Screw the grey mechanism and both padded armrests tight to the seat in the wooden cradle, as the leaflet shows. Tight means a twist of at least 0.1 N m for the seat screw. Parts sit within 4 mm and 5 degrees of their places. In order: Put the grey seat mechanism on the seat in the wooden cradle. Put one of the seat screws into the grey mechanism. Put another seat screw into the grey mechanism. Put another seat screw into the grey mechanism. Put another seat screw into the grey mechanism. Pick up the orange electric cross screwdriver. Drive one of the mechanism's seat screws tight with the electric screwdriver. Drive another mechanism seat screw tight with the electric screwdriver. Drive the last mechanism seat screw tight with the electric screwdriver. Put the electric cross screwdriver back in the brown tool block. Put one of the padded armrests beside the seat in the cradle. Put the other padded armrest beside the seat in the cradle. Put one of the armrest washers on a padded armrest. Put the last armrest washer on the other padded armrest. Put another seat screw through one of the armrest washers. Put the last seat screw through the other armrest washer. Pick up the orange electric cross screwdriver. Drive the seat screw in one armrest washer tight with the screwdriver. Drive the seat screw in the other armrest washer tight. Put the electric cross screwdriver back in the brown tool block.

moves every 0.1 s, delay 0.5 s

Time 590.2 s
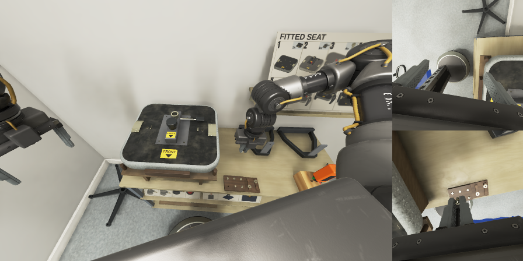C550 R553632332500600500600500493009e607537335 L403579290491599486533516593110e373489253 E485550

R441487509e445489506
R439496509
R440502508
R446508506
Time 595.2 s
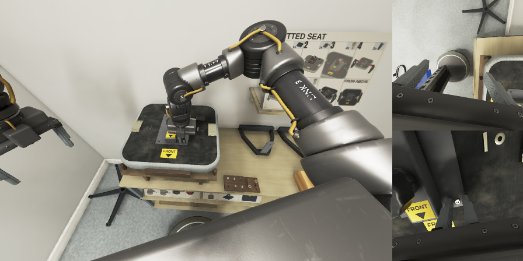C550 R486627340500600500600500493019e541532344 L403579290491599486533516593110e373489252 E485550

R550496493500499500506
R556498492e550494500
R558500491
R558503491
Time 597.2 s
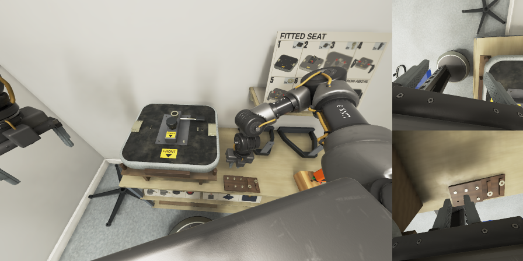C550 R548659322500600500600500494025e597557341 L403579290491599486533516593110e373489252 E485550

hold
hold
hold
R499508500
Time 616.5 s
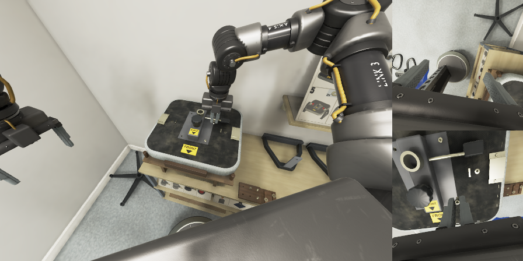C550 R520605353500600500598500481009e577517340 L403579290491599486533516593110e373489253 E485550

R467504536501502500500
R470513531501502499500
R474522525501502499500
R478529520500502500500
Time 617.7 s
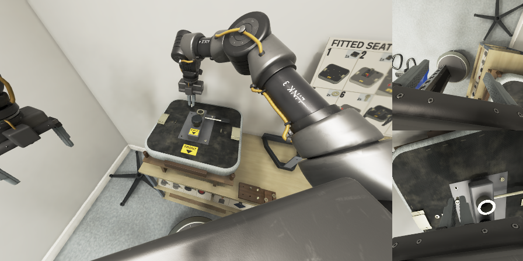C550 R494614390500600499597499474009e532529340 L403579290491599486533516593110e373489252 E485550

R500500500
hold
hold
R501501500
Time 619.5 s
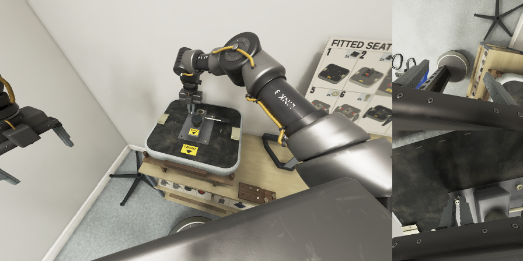C550 R494626390500600500597500474009e531538342 L403579290491599486533516593110e373489252 E485550

hold
hold
hold
hold
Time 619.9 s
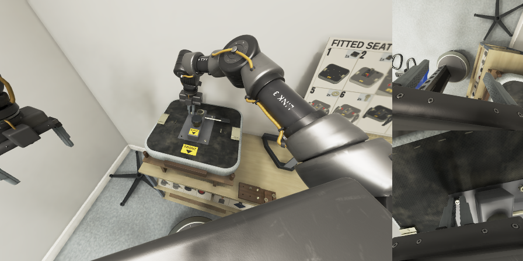C550 R493628390500600500597500474009e531539342 L403579290491599486533516593110e373489252 E485550

hold
R500500499500500500510
hold
hold
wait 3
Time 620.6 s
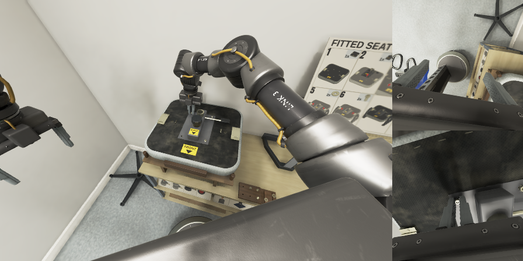C550 R493628390500600500597500474009e531540342 L403579290491599486533516593110e373489252 E485550

R500490500
R501480500e500493499
R502473500e500487498
R505474500e504486499
R511475499
R518477498
R530479496
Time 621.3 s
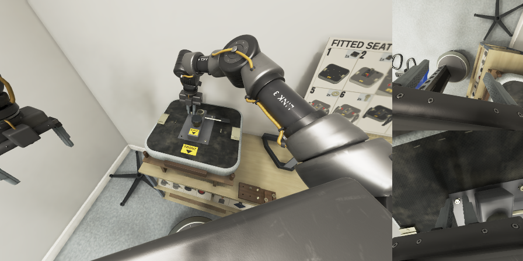C550 R493627390500600500597500474019e531539342 L403579290491599486533516593110e373489252 E485550

R541481492499500500506e548474503
R550486485
R554491478
R553496471
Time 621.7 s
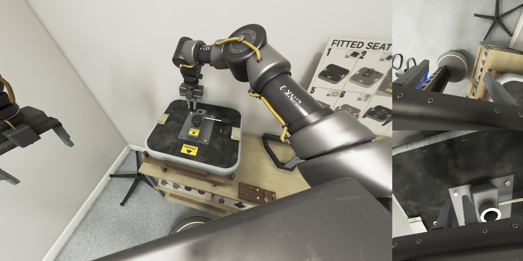C550 R495617390500600500597500474019e534533342 L403579290491599486533516593110e373489252 E485550

R550499467
R547503463
R545505461
R545508459e555500486
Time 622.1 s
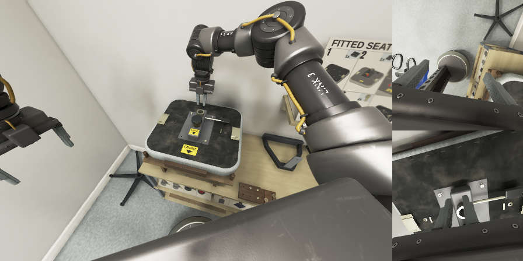C550 R509610387500600500597500474025e551524343 L403579290491599486533516593110e373489252 E485550

R544510458e552502484
R543513458e549506483
R542516459e547511482
R540520461e543514482
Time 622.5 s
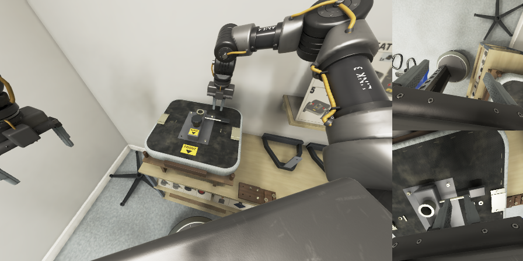C550 R529609375500600500597500474025e577521341 L403579290491599486533516593110e373489252 E485550

R539525461
R535530462
R531535462500501500500
R524540463
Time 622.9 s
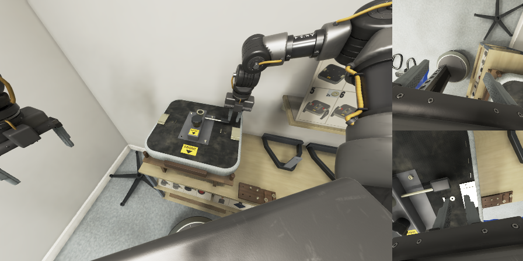C550 R546613359500600500597500474025e598522335 L403579290491599486533516593110e373489252 E485550

R519544464
R514547466e512540496
R510549466
R506549467e505545498 Le500500500
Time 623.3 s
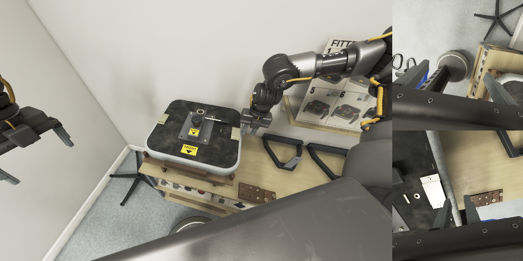C550 R561622344500600500597500474025e615529328 L403579290491599486533516593110e373489252 E485550

R504549466e503542499
R503547465e502544496
R502544465500500500500e501544494
R501538468
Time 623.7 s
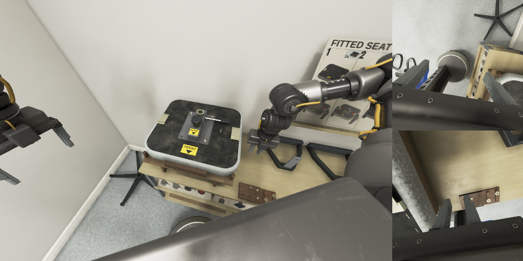C550 R569639330500600500596500473025e623542325 L403579290491599486533516593110e373489252 E485550

R501531472
R501522479
R501515485
R500507492
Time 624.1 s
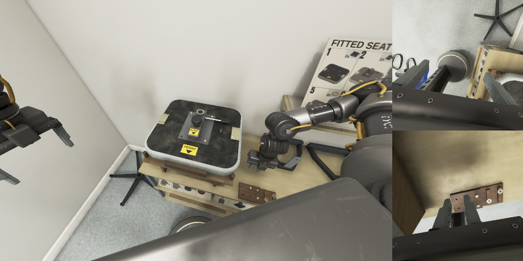C550 R571658317500600500596500473025e624559324 L403579290491599486533516593110e373489252 E485550

hold
hold
hold
R500509501
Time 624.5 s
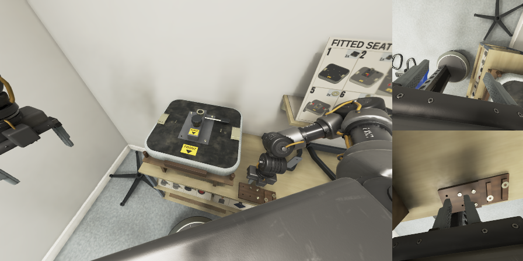C550 R572671305500600499596500473025e624571322 L403578290491599486533516593110e373489252 E485550

R501518502501500500500
R501522502
R500518501
R500514500
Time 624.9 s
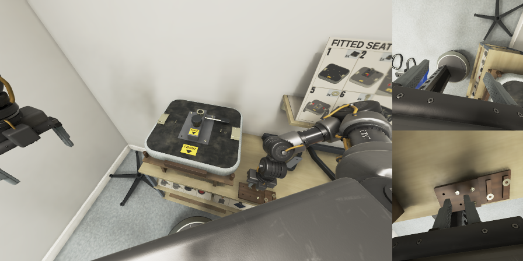C550 R572673303500600500596500473025e624573322 L403579290491599486533516593110e373489252 E485550

R500511500
hold
hold
R500500500
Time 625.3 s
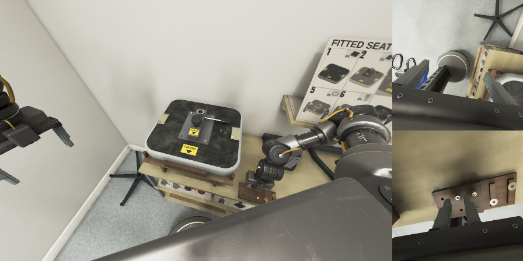C550 R572679304500600500596500473025e624576321 L403579290491599486533516593110e373489252 E485550

R500500500500500500474
hold
hold
hold
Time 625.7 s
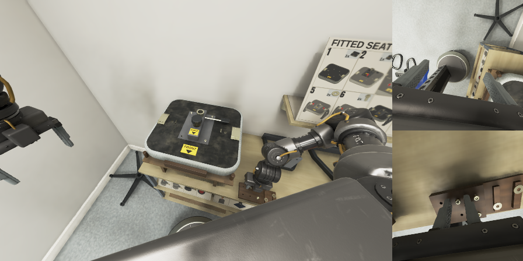C550 R572683304500600500596500473025e623579320 L403579290491599486533516593110e373489252 E485550

hold
hold
R500492500
R500484500
R500480501
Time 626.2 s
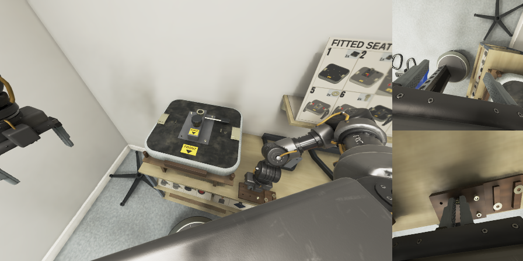C550 R572683304500600500596500473009e623579320 L403579290491599486533516593110e373489252 E485550

R500482502
R500483505
R501482508
R501477514e502480504
R502472519e503476503
R501465527e504469504
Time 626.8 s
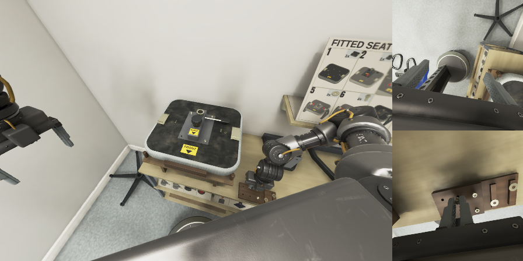C550 R572678304500600500596500473009e624576320 L403579290491599486533516593110e373489252 E485550

R501458534
R500453538
R500451537
R497448532
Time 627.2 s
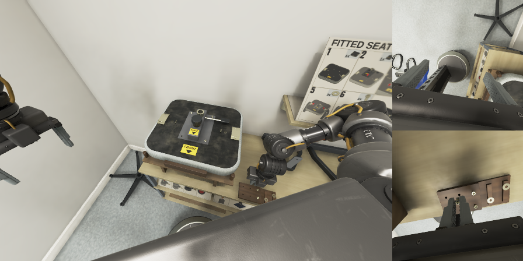C550 R572671307500600500596500473009e625571321 L403579290491599486533516593110e373489252 E485550

R493446527e497465503
R486445522e489457508
R479445518e478450512
R470448515e470448515
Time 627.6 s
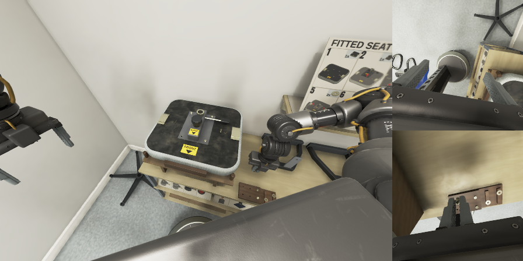C550 R573655319500600500596500473009e627558321 L403579290491599486533516593110e373489252 E485550

R462454512e465455517
R454461510e458463520
R449468509e451462519
R445474509e446465518
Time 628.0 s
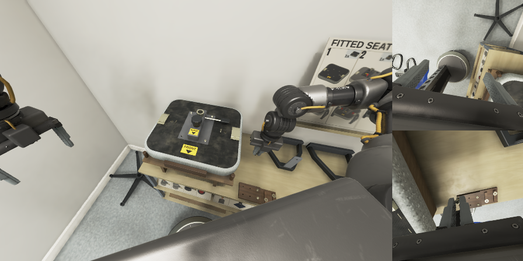C550 R570634331500600501596501473009e626544322 L403579290491599486533517593110e373489252 E485550

R443478509e444471516
R441482509e445481515
R440485509e443485513
R440490509e443491511
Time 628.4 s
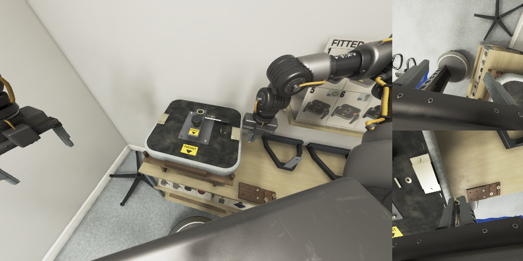C550 R557616336500600501596500473009e613527329 L403579290491599486533516593110e373489252 E485550

R439494510e442495509
R438498511e441499507
R440501511
R444506511
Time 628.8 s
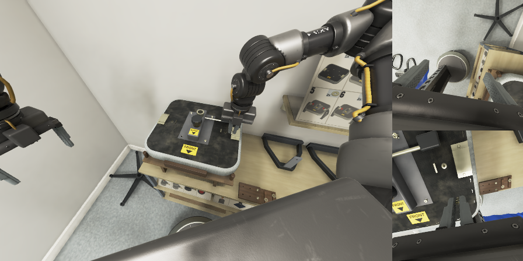C550 R535607339501600500596500473009e591515335 L403579290491599486533516593110e373489252 E485550

R450511510
R459515509
R469517508
R477521506
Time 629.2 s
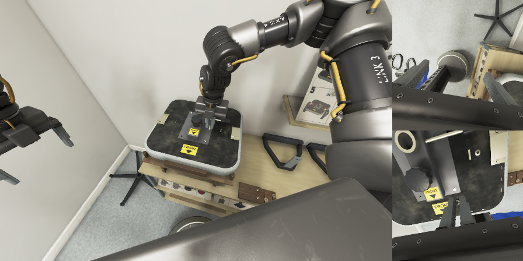C550 R511604343501600500596499473009e568512339 L403579290491599486533517593110e373489252 E485550

R483523505
R488523503
R492521502
R496517501
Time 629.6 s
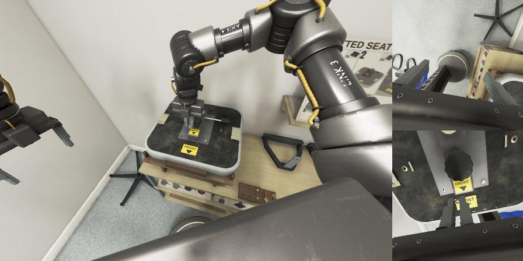C550 R491607347501600500596499473009e548516340 L403579290491599486533516593110e373489252 E485550

R499513501
R500508500
hold
hold
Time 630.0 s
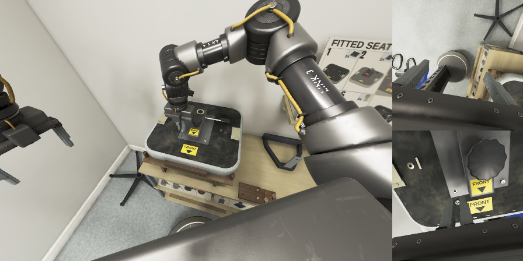C550 R483616349500600500596500473009e540523341 L403579290491599486533516593110e373489252 E485550

hold
R501501500
R501503500
R501505500
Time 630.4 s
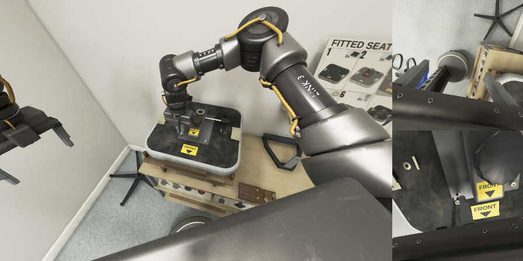C550 R482622349500600500596500473009e538527342 L403579290491599486533516593110e373489252 E485550

R500506501
R500506501
R500506500
R500506499
R500506499
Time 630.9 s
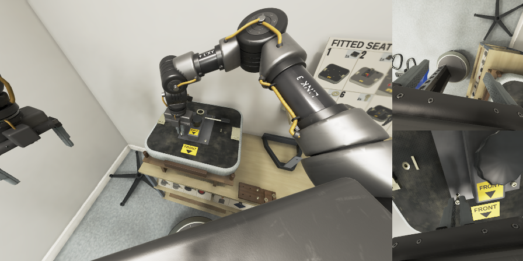C550 R482622349500600500596500473009e538527342 L403579290491599486533516593110e373489252 E485550

R500506500
R500506500
R500506500
R500506500
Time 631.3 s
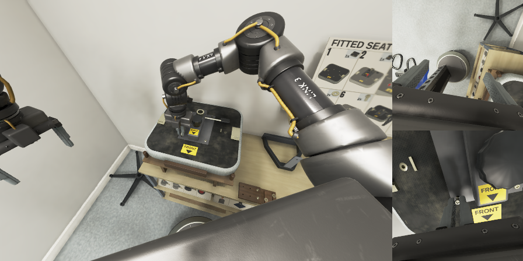C550 R482624349500600500596500473009e538529342 L403579290491599486533516593110e373489252 E485550

R500504500
R500503500
R500500500
hold
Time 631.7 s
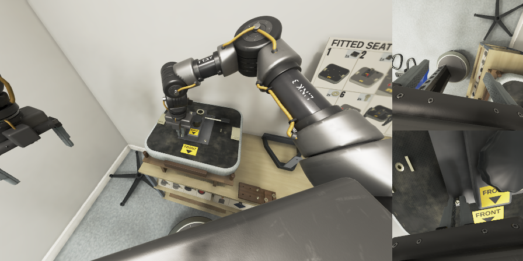C550 R482627349500600500596500473009e537531342 L403579290491599486533516593110e373489252 E485550

hold
hold
hold
hold
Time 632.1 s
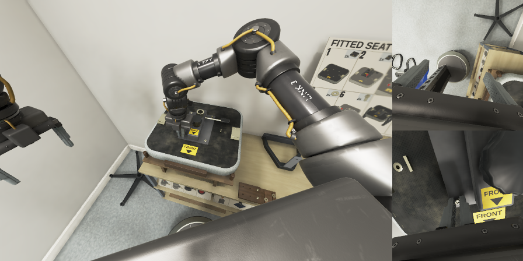C550 R482628350500600501596500473009e537532343 L403579290491599486533516593110e373489253 E485550

R500500500500500500510
hold
hold
hold
hold
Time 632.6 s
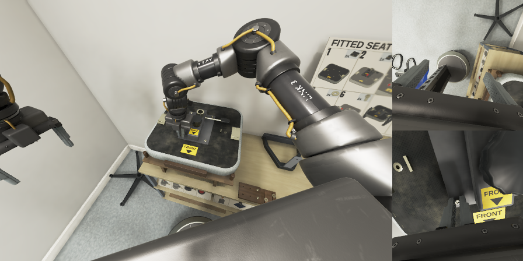C550 R482628349500600500596500473009e537532343 L403579290491599486533516593110e373489252 E485550

hold
R501490500
R501481500
R502476499500499500500
R504478498
R510481496500497500500
R518482494500496500500
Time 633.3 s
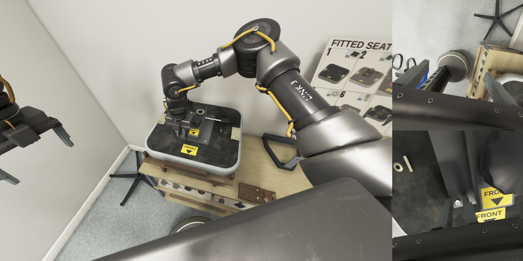C550 R482628349500600500596500473019e537532343 L403579290491599486533516593110e373489252 E485550

R531484490499494500500
R544486488499493500540
R554492487500492500540e552487501
R559496488500492500540
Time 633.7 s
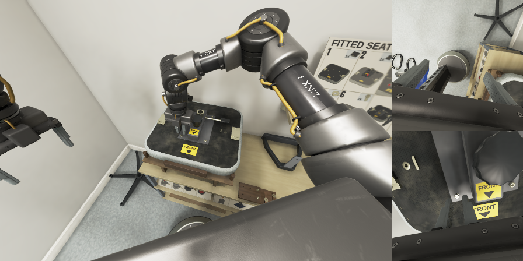C550 R483620349500600500597500474019e539526342 L403579290491599486533516593110e373489252 E485550

R561501490500492500500
R559503492499492499500
R551505494499493499500
R543504495499495499500
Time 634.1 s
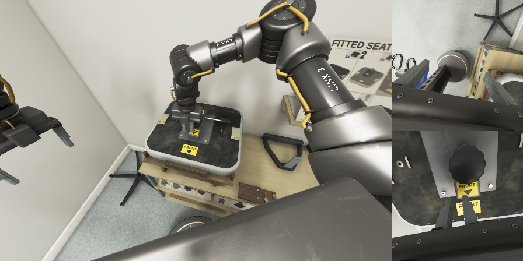C550 R494614346500600500598500481025e551521342 L403579290491599486533516593110e373489252 E485550

R532503496500496500500
R522502497e521499494
R511501499
R504500500
